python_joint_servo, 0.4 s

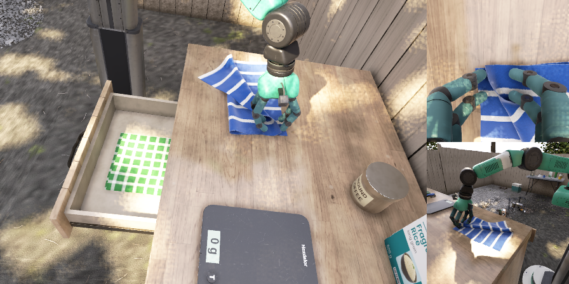R joints -51 76 37 0 54 139, 519 577 317, 14 18 -97, 5 -98 -18, 31, tips 18 -23 147, 18 23 146, -18 23 146, -18 -24 146. Torso joints 914. Camera 1038 372 863, -62 8 -78, -5 99 14
arm.servo_j([-0.898, 1.331, 0.637, 0.002, 0.938, 2.428])
arm.gripper.move(0.031)
arm.move_thumb(0.018, -0.023, 0.147)
arm.move_index(0.018, 0.023, 0.146)
arm.move_middle(-0.018, 0.023, 0.146)
arm.move_ring(-0.018, -0.024, 0.146)
torso.move(0.914)

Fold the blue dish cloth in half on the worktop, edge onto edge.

arm.servo_j([-0.898, 1.332, 0.634, 0.004, 0.935, 2.428])
arm.gripper.move(0.018)
arm.move_thumb(0.018, -0.015, 0.147)
arm.move_index(0.018, 0.017, 0.146)
arm.move_middle(-0.018, 0.016, 0.146)
arm.move_ring(-0.018, -0.017, 0.146)
